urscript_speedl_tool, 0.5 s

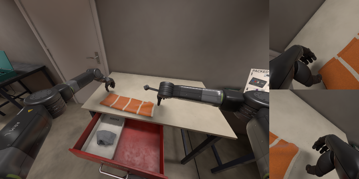R 179 469 451, 2 100 4, 35 -4 94, 53, tips 15 14 124, 21 80 125, 4 83 125, -13 79 122, -27 82 109. L -208 486 611, -2 100 1, -49 0 -87, 45, tips 15 -17 124, 21 -77 125, 4 -77 125, -13 -78 122, -28 -80 109. Base. Camera 712, 0 63 78, 100 0 0

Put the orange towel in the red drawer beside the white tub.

speedl(in_tool([-0.198, -0.070, -0.047, -0.08, 0.01, 0.03]), a=5) # right
rq_move(121) # right
set_thumb([0.000, 0.000, 0.000]) # right
set_index([0.000, 0.000, 0.000]) # right
set_middle([0.000, 0.000, 0.000]) # right
set_ring([0.000, 0.000, 0.000]) # right
set_little([0.000, 0.000, 0.000]) # right
speedl(in_tool([0.089, 0.007, 0.000, 0.05, -0.05, 0.64]), a=5) # left
rq_move(134) # left
set_thumb([0.000, 0.000, 0.000]) # left
set_index([0.000, 0.000, 0.000]) # left
set_middle([0.000, 0.000, 0.000]) # left
set_ring([0.000, 0.000, 0.000]) # left
set_little([0.000, 0.000, 0.000]) # left
set_base([0.000, 0.000, 0.000])
